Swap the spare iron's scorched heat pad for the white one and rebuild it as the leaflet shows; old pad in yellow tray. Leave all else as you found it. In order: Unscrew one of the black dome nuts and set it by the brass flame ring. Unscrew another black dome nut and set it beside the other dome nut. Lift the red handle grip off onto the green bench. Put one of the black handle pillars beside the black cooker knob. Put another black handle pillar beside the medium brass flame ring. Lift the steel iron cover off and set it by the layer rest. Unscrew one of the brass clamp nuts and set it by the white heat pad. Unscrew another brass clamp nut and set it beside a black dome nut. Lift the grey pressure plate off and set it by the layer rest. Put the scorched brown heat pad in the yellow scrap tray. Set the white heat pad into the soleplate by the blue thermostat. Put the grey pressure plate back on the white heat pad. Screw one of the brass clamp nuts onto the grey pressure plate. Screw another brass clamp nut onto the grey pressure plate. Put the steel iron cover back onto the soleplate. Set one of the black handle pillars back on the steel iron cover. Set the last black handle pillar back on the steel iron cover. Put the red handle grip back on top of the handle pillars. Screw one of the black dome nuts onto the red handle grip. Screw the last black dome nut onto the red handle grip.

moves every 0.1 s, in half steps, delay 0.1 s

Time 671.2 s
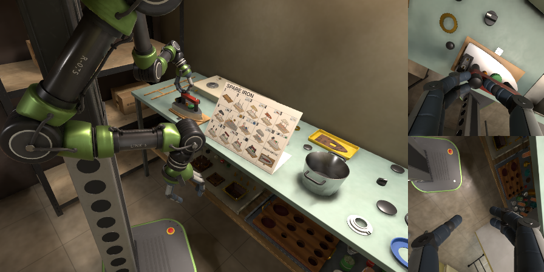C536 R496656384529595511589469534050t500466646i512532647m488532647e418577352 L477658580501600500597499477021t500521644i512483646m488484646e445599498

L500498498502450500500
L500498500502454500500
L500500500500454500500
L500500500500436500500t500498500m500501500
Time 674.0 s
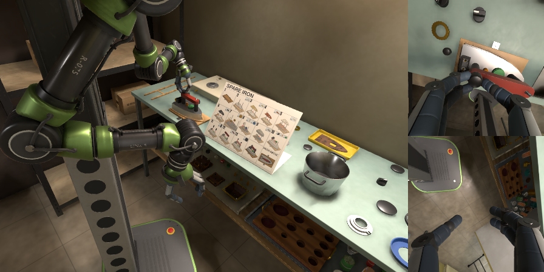C536 R496656384529595511589469534050t500466646i512532647m488532647e418577352 L477658579501600500582499443015t500518644i512483647m488489646e446598505

hold
L500498498500500500500
hold
hold
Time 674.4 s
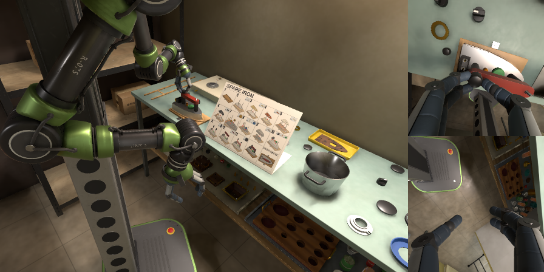C536 R496656384529595511589469534050t500466646i512532647m488532647e418577352 L477658579502600499582498442015t500518644i512483647m488489646e446598505

hold
L502498500502500502500t500492497i500513495m500501499
L502498502t500497499i500506498m500501500
Lt500501500i500499500m500499500
L502496502502498502500t500502500i500498500m500498500
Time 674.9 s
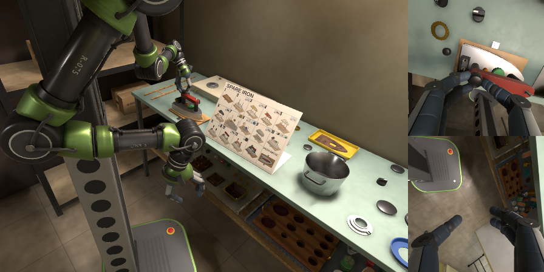C536 R496656384529595511589469534050t500466646i512532647m488532647e418577352 L477658579501600500582499442016t500518644i512482647m488488646e446598505

L502490502502490502500t500503500i500497500m500497500
L502482502502480502500t500504500i500497500m500496500
L502474502500462502500t500506500i500493499m500489500
L500468500500448502500t500504501i500495500m500488500
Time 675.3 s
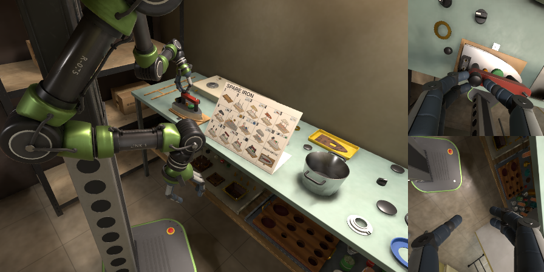C536 R496656384529595511589469534050t500466646i512532647m488532647e418577352 L477656580500600500587500451025t500523644i512478647m488483646e446598504

L494460504500448500500t500503501m500491501
L487456513500452500500i500499500
L472466535500448500500m500500501
L457484556500438500500m500501500
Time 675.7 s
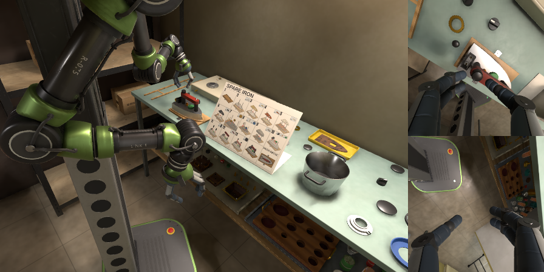C536 R496656383529595511589469534050t500466646i512532647m488532647e418577352 L476650581500600500597500476034t500525645i512475647m488474647e445599501

L446516571500428500500
L442546575500424500500
L446578567502430500500
L455600558502442502500
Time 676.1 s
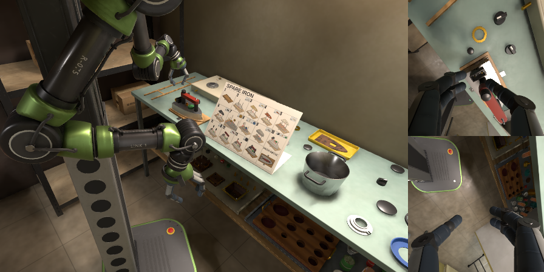C536 R496656384529595511589469534050t500466646i512532647m488532647e418577352 L466655595501600499597500524034t500526645i512475647m488475647e443598505

L468614538502458502500
L479612525502472502500
L489592511
L496566506502494500500
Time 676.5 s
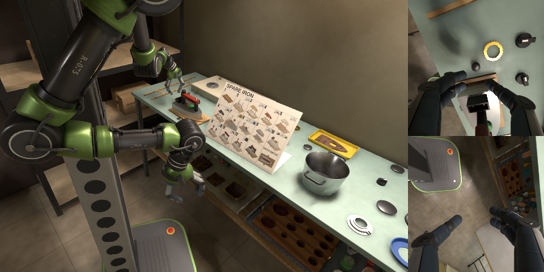C536 R496656384529595511589469534050t500466646i512532647m488532647e418577352 L461674601500600499590501543034t500526645i512475647m488475647e443596510

L498536500
hold
hold
hold
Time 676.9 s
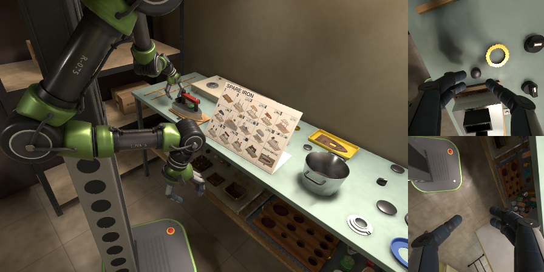C536 R496656384529595511589469534050t500466646i512532647m488532647e418577352 L461679601500600499590500544034t500526645i512475647m488475647e442596512

hold
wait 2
L502512498
L502528498
L502544498
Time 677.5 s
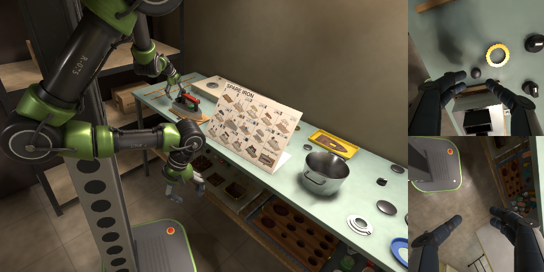C536 R496656384529595511589469534050t500466646i512532647m488532647e418577352 L461680601500600499590500544034t500526645i512475647m488475647e442596512

L502548498t500496500i500505500m500505500
L502544498t500495500i500506500
L502534498m500505500
L500520498t500495500i500506500m500506500
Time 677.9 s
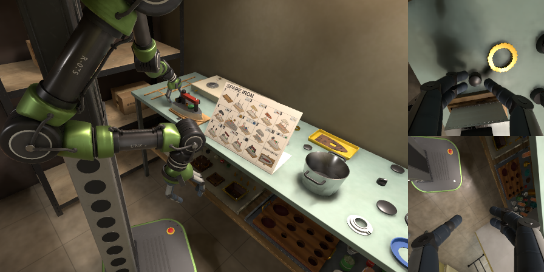C536 R496656384529595511589469534050t500466646i512532647m488532647e418577352 L461689601500600499590500544025t500521645i512479647m488479647e443594517

Lt500495500i500506500m500505500
L500500498502500500500t500495500i500506500m500506500
Lt500501500i500506500m500506500
Lt500497499i500503499m500503499
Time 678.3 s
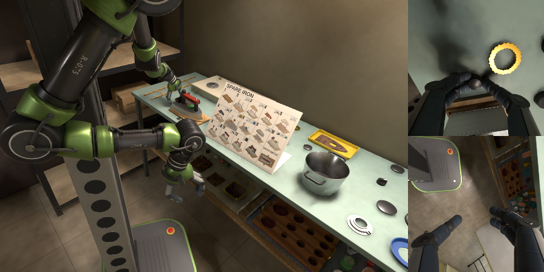C536 R496656383529595511589469534050t500466646i512532647m488532647e418577352 L461690601500600500590500544018t500519646i512484647m488484647e443594517

Lt500493497i500505498m500505498
Lt500488495i500505497m500505497
Lt500489496i500506497m500506497
Li500507497m500508497
